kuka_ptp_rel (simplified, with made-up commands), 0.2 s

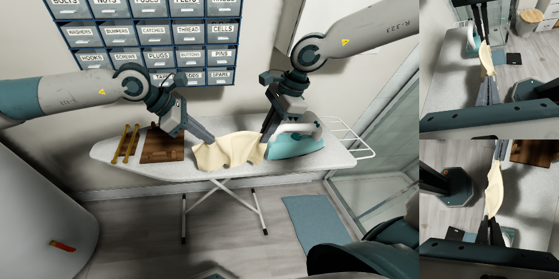R joints -24 133 17 129 -58 49 -36, 451 -309 1046, 3 17 -98, 98 -19 0, 7. L joints 94 21 -88 111 -75 52 -15, 486 -138 1058, -13 -64 -76, -98 19 1, 2. Torso joints 695. Base. Camera 133 -26 1423, 68 -21 -71, -30 -95 0

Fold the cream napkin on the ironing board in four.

R: PTP_REL {A1 -1.89, A2 3.17, A3 2.67, A4 0.41, A5 -3.16, A6 2.97, A7 5.36}
L: PTP_REL {A1 3.97, A2 -3.25, A3 -2.05, A4 -1.95, A5 1.17, A6 4.83, A7 1.96}
L: GRIP(3.1)
SET_torso({t1 -0.8})
